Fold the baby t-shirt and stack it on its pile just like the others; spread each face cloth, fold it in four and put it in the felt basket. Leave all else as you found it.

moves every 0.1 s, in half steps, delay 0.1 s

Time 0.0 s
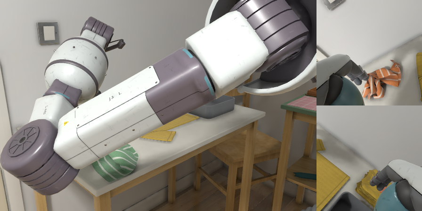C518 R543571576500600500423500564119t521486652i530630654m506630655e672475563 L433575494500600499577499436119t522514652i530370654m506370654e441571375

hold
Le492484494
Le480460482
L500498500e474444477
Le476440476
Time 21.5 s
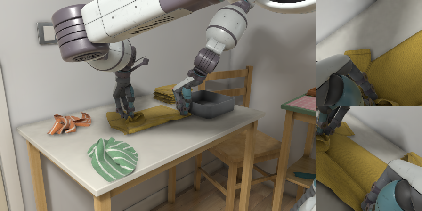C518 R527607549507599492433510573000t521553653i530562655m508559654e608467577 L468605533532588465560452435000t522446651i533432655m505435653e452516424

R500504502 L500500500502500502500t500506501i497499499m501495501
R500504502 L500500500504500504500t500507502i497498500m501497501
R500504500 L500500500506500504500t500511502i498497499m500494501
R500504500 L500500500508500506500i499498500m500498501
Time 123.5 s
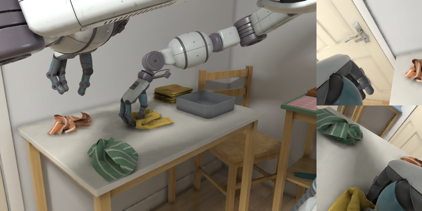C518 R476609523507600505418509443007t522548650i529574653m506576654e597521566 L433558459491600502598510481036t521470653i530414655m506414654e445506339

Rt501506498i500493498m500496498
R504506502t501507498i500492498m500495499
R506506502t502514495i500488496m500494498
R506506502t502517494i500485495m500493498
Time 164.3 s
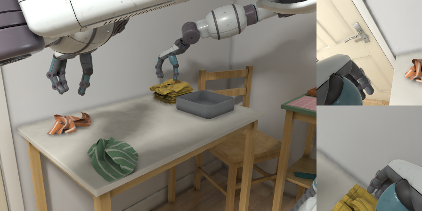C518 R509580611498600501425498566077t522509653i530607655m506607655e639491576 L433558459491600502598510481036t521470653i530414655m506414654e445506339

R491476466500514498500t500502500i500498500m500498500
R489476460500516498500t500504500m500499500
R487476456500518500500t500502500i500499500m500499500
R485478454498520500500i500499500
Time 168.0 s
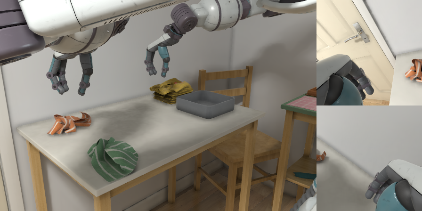C518 R497563547500600501423499564044t521526653i530590654m506591654e623492577 L433558459491600502598509481036t521470653i530414655m506414654e445506339

R493500438498472498500t500506499i500497499m500499500e488492502
R493498440498472500500t500499500i500501500m500501500
R495500440498474500500t500503500i500498500m500499500
R495500442500474500500t500498501i500501501
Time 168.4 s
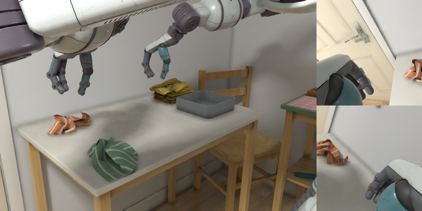C518 R496563534500600501412500547041t521529653i530589654m506591654e620492577 L433558459491600502598510481036t521470653i530414655m506414654e445506339

R495500444500474500500t500501500m500500501
R495500448498476500500t501506499i500496499m500498500
R495500450498478500500t500500501i500499500m500498500e482496500
R495500454498480500500t500502500i500498500m500499500
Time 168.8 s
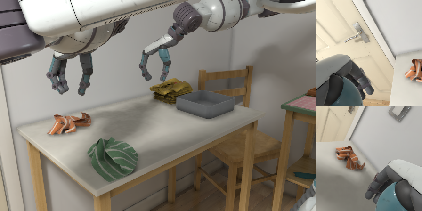C518 R495563522500600500405500530036t522531653i530587654m506589654e617492577 L433558459491600502598510481036t521470653i530414655m506414654e445506339

R495500458500480500500t499497501i500501501m500499501
R495498462500484500500t500498500m500499500
R497500466498486500500t500499500m500498500
R497500472498488500500
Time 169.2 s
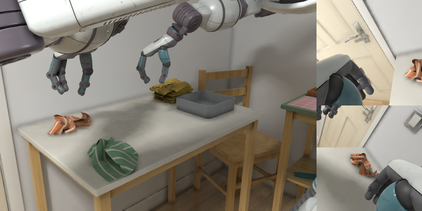C518 R494563513500600501401500517038t521529653i530587655m506588655e613492577 L433558459491600502598510481036t521470653i530414655m506414654e445506339

R498500478500490500500i500499500
R498500486500492500500
R500500490
hold
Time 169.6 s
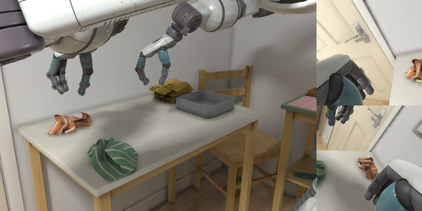C518 R494563509500600500400500510037t521529653i530586655m506587655e612492577 L433558459491600502598510481036t521470653i530414655m506414654e445506339

hold
hold
R500500506
R502502514500502500500
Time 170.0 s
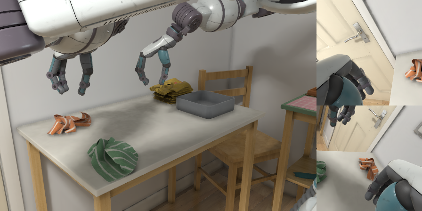C518 R494563509500600500400500510037t521529653i530586655m506587655e612492577 L433558459491600502598510481036t521470653i530414655m506414654e445506339

R504502526500506500500
R509502536500508500500e524492502
R511502548500510500500e530490501
R511504556500512502500e536492501
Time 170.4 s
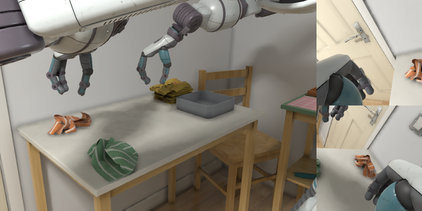C518 R495563516500600500401500515037t521529653i530586655m506587655e617491577 L433558459491600502598510481036t521470653i530414655m506414654e445505339

R513508566500516502500
R513504574500518502500
R516504582500518502500
R518506586502520502500
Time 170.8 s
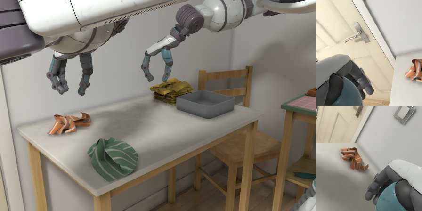C518 R498564532499600500404499527037t521529653i530586655m506587655e626491577 L433558459491600502598510481036t521470653i530414655m506414654e445506339

R518508590502520502500e542492499
R518508594502522502500t500499500i500501500m500501500e540490497
R520508598502522502500e542492497
R520508598502522502500
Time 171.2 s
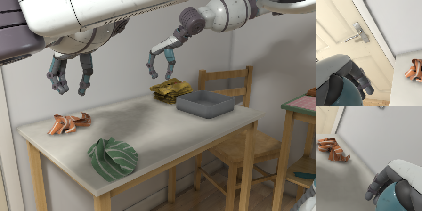C518 R502566552497600501409497542038t521529653i530587655m506587655e636489577 L433558459490600502598510481036t521470653i530414655m506414654e445505339

R522514596500522502500
R518508596502522502500
R518510596502522502500
R518510592502520502500e516496498
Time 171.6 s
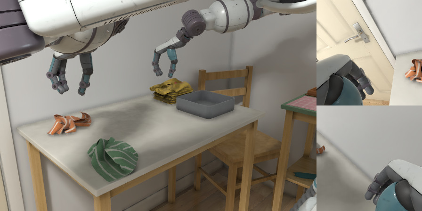C518 R506568572496600502417496556039t521529653i530587655m506588655e642490576 L433558459491600502598510481036t521470653i530414655m506414654e445506339

R518510588502518502500e514494498
R518510582502518500500e510498498
R515512576502516500500e506502498
R513514568502514502500e504500500
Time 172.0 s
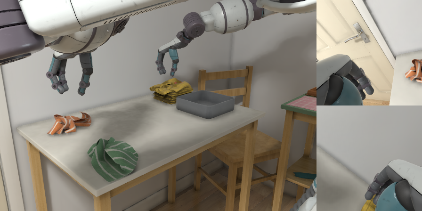C518 R510571590496600503425495566039t521529653i530587655m506588655e644489575 L433558459491600502598510481036t521470653i530414655m506414654e445505339

R511512560502512502500e504502500
R511512552502510500500
R509510540502506500500
R507512528502504500500
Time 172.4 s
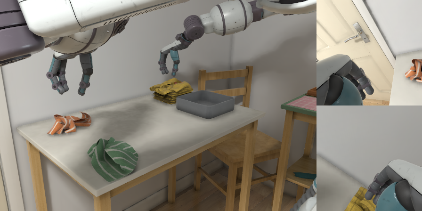C518 R512573601496600504430494571039t521529653i530587655m506588655e645490575 L433558459491600502598510481036t521470653i530414655m506414654e445506339

R504516520
R502518516
R502522512
R502524512
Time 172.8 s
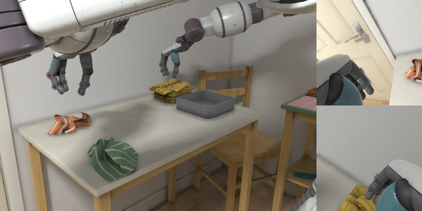C518 R512577605496600504431494572039t521529653i530587655m506588655e644491575 L433558459491600502598510481036t521470653i530414655m506414654e445506339

R504526512
R504528510
R502528510
R502526508
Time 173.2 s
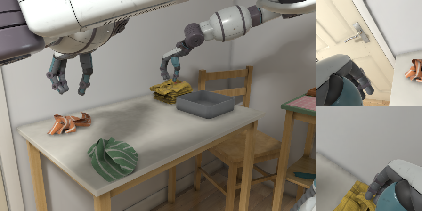C518 R513583607496600505431494572039t521529653i530587655m506588655e643494575 L433558459491600502598510481036t521470653i530414655m506414654e445506339

R502522506
R502520506e494502500
R500516504
R500508502
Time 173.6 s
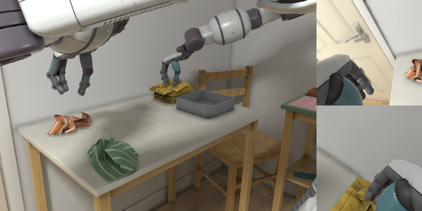C518 R513587609496600505431494572039t521529653i530587655m506588655e642494575 L433558459491600502598510481036t521470653i530414655m506414654e445505339

R500506500
hold
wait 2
R500502500t500498500i500502500m500501500
R500504500t500499500
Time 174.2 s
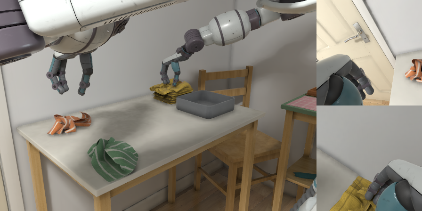C518 R513588609496600505431494572039t521528653i530587655m506588655e642495575 L433558459491600502598510481036t521470653i530414655m506414654e445506339

R498508500498500500500t500498500i500502500m500502500
R496510502m500501500
R496512502498498500500t500497500i500502500m500503500
R498512502t500499500i500501500m500501500
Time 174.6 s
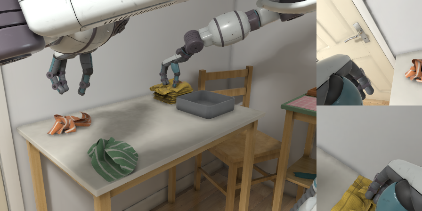C518 R513590609496600503430495572043t521526653i530590655m506590655e641496575 L433558459491600502598510481036t521470653i530414655m506414654e445506339

R498510502500498498500t500497500i500502500m500503500
R498510502t500499500m500501500
R498508502t500497500i500502500m500503500
R500508502
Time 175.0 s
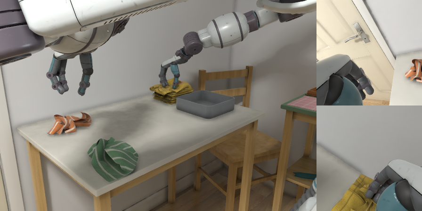C518 R512592609497600503430495571047t521525653i530592655m506592654e640496575 L433558459491600502598510481036t521470653i530414655m506414654e445506339

hold
Rt501498500m500502500
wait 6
R500502500498498500500t500497501i500502500m500502501
R498502500
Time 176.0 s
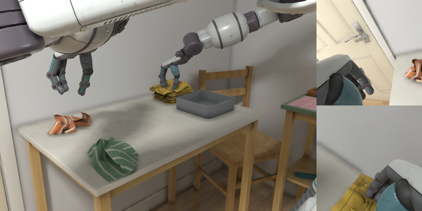C518 R512592609497600503430496571050t521523653i530592655m506593654e640496575 L433558459491600502598510481036t521470653i530414655m506414654e445506339

R496502502498498500500t500496501m500503501
R496504502500496498500t500495500i500502500m500504500
R496504502500496498500t501497500i500501500m500503500
R496504502498496498500t500495500i500503500m500506500
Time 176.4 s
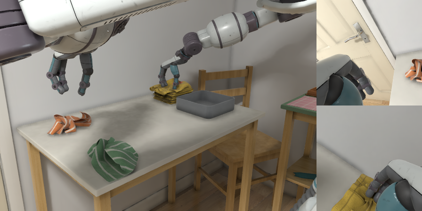C518 R512592610498600502428497569055t521520654i530595655m506595654e639496575 L433558459491600502598510481036t521470653i530414655m506414654e445506339

R496502502498496500500t500497499i500501499m500504500
R494502502498496500500t500494499i500504499m500507500
R496504502498496498500t500497500i500501500m500504501
R494502502500496498500t500494500i500504501m500507501
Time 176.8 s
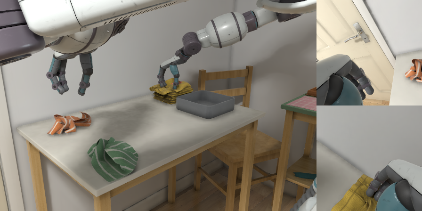C518 R511593610498600501426498567062t521516653i530598654m506599654e638496575 L433558459491600502598510481036t521470653i530414655m506414654e445506339

R496502502500496500500t500496500
R496504502t500495500i500504500m501508500
R496504502500498500500
R496502502500496500500t500496500i500505499m501508500
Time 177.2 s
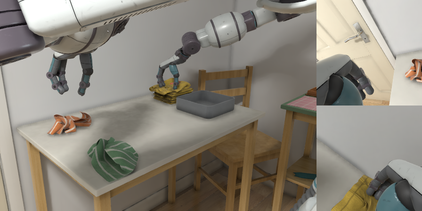C518 R510593610499600501425498566070t521512653i530601655m506602654e637496575 L433558459491600502598510481036t521470653i530414655m506414654e445506339

R496502502
R496504502t501496500i500505500m500508501
R494504502498498500500t501496500i500505500m499507501
R496502502498496500500t501495500i500505500m499508501
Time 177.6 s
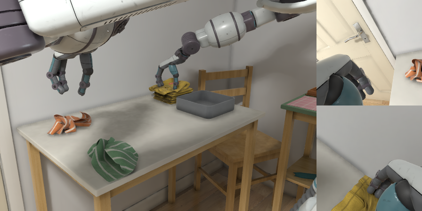C518 R510593611499600501423498564076t521509653i530606654m507606654e636496575 L433558459491600502598510481036t521470653i530414655m506414654e445506339

R496504502t501495500i500504500m499508501
R496504504500498500500t500495500i500504500m500509500
R494504502500498500500t500494500m500509500
R494504502t500494499i500503500m500510500
